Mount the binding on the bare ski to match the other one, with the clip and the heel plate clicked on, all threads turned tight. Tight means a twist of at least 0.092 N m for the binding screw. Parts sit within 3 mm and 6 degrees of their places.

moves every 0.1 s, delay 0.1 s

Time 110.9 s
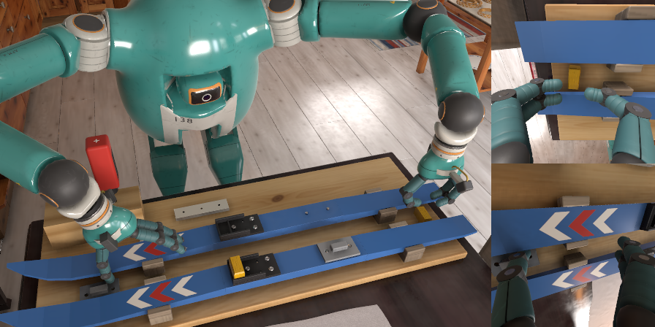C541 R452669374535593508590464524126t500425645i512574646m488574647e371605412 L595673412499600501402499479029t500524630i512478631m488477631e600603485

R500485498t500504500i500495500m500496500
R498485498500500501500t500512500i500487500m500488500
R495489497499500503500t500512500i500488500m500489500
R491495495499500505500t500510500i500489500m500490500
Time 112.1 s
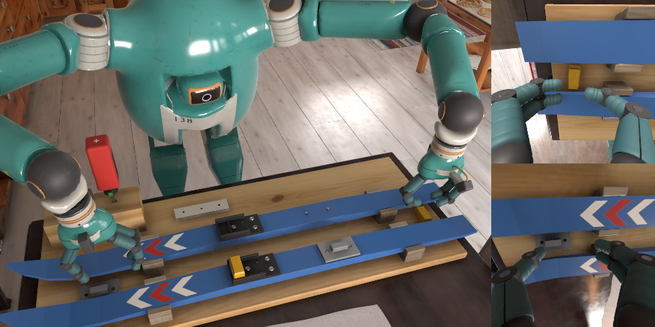C541 R439666368514599503595486527075t500449646i512538640m488543645e372600411 L595673412499600501402499479029t500524630i512478631m488477631e600602485

R487507493498500507500t500509491i500497498m500495493
R491507495499500505500t500510488i500498500m500497498
R495507498499500503500t500511489m500497499
R497507499t500509495i500498499
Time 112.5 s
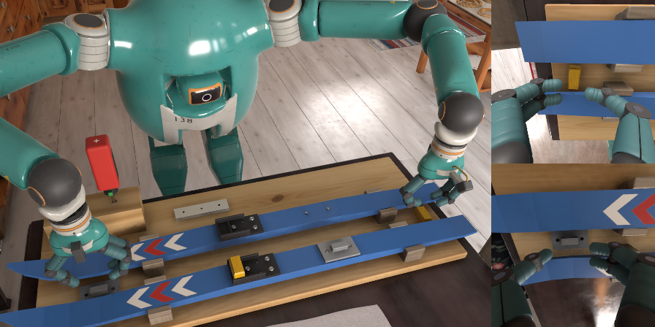C541 R432669365502600500596498527050t500463637i512529631m488530631e373601411 L595673412499600501402499479029t500524630i512478631m488477631e600602485

R498506500500500501500t500506502i500492497m500491497
R499504500t500496502i500499500m500499500
Rt500498498
Rt500500496
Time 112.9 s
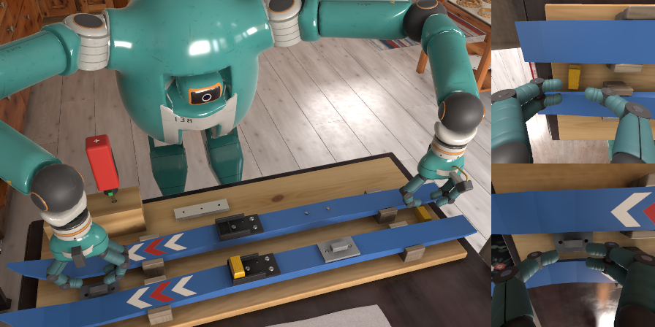C541 R431671364500600500596500527037t500470633i512524629m488524629e374601410 L595673412499600501402499479029t500524630i512478631m488477631e600602485

hold
Rt500502499i500501500
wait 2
R500507501
R500515503
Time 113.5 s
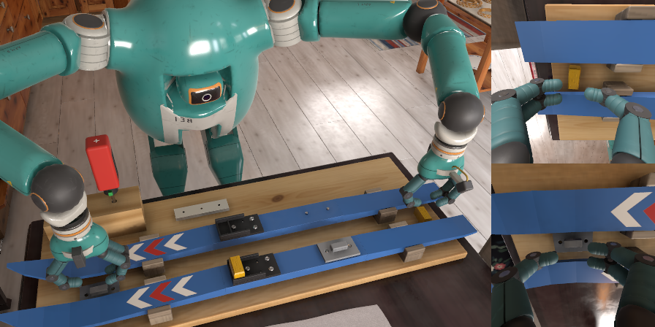C541 R431671364500600500596500527039t500471629i512527631m488527631e374602410 L595673412499600501402499479029t500524630i512478631m488477631e600602485

R499518503
R500515501
R500511500
R500508500
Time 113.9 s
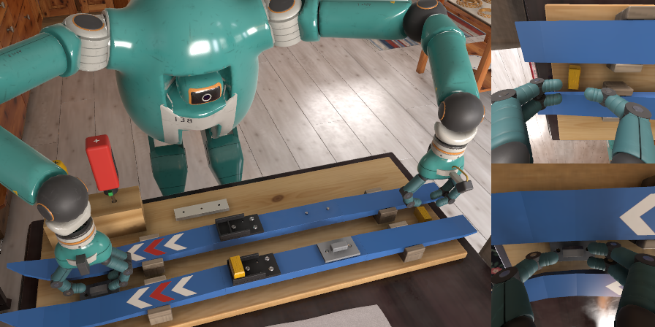C541 R431678365500600500596500527039t500471629i512527631m488527631e374604410 L595673412499600501402499479029t500524630i512478631m488477631e600602485

hold
R500501500
Rt500505500i500496500m500496500
Ri500495500m500495500
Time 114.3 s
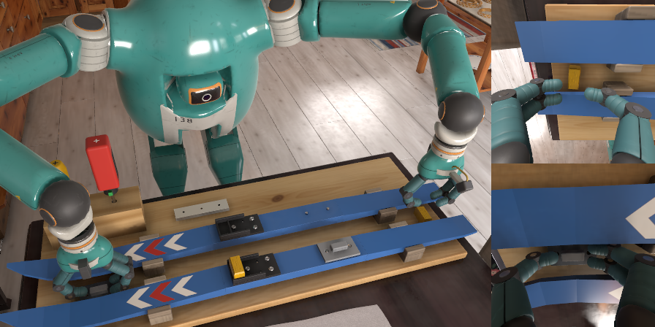C541 R431680365500600500596500527039t500471629i512527631m488527631e374605410 L595673412499600501402499479029t500524630i512478631m488477631e600602485

Ri500495500m500495500
Rt500503500i500495500m500495500
Ri500495500m500495500
Rt500498500i500500499m500499500
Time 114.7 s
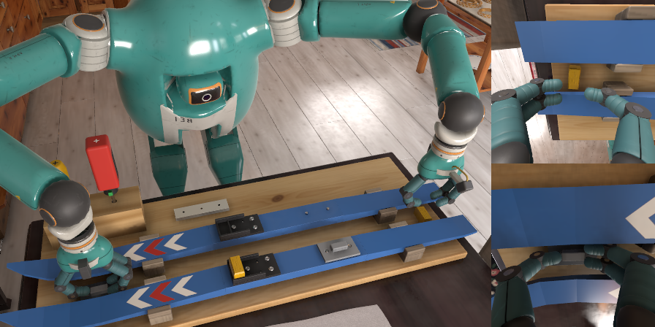C541 R431680365500600500596500527029t500476630i512522630m488522631e374605410 L595673412499600501402499479029t500524630i512478631m488477631e600602485

Rt500500499i500500499m500499499
Rt500502498i500499499m500498498
hold
Rt500504499i500497500m500496499
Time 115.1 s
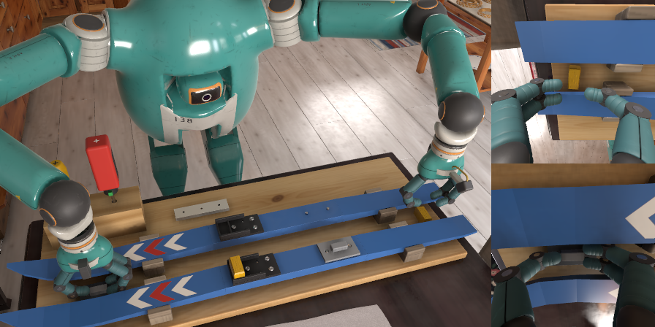C541 R431680365500600500596500527028t500476629i512520630m488521630e374605410 L595673412499600501402499479029t500524630i512478631m488477631e600602485

hold
Rt500504499i500497499
Rt500504499i500497499m500496499
hold
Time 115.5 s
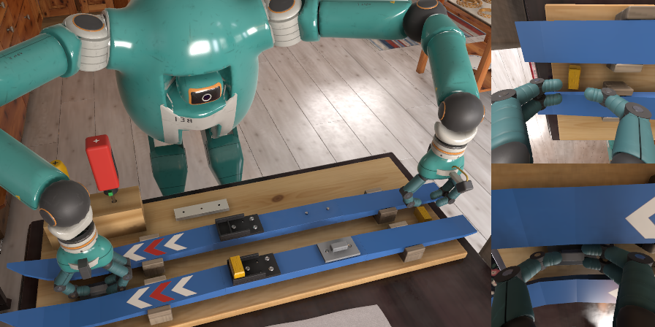C541 R431680365500600500596500527027t500476629i512519630m488520630e374605410 L595673412499600501402499479029t500524630i512478631m488477631e600602485

R500499498501501500500
R501498497
R501493498
R500487499
